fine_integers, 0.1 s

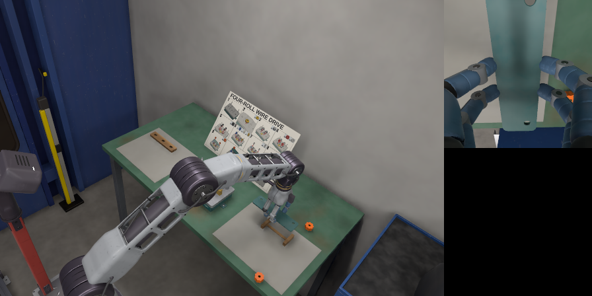R 967 -182 100, 0 1 -100, 100 -1 0, 45, tips 19 -30 146, 18 31 146, -18 31 146, -18 -30 146. Base. Camera 132 -569 1156, 59 48 -65, 69 -72 9
96740,-18170,10050,-22301,-22086,-93,4503,1855,-3025,14606,1842,3078,14626,-1842,3068,14606,-1842,-3040,14604,0,0,0

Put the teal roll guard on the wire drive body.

96379,-12917,12621,-22286,-22066,-71,3009,1851,293,13273,1842,-1538,12391,-1842,-1531,12375,-1842,1478,12456,-1,14,0
